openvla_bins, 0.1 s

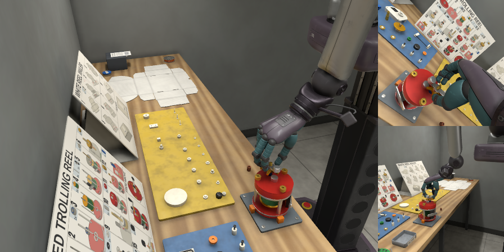R 206 93 744, -11 84 54, -91 13 -39, 29, tips 15 24 124, 24 68 125, 6 68 125, -10 40 66, -21 39 60. Base. Camera 614, -3 -85 -53

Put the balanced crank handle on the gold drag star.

128 125 126 128 128 128 68 128 128 128 128 128 128 128 128 128 128 128 128 128 128 128 128 128 128
